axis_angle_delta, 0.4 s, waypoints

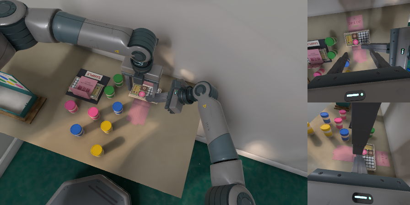R 664 7 841, -21 73 -66, 96 28 0, 0. L 647 32 915, 1 0 -100, 28 -96 0, 88. Base. Camera 356 -167 1566, 38 18 -91, 54 -84 6

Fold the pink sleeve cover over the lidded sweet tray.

right position: 0.0 0.0 0.0; rotation: 0.02 -0.96 -0.30 0.1; gripper: 0.0
left position: -8.7 -2.5 -4.9; rotation: -0.18 0.78 -0.60 0.8
base: -0.1 0.0 0.0
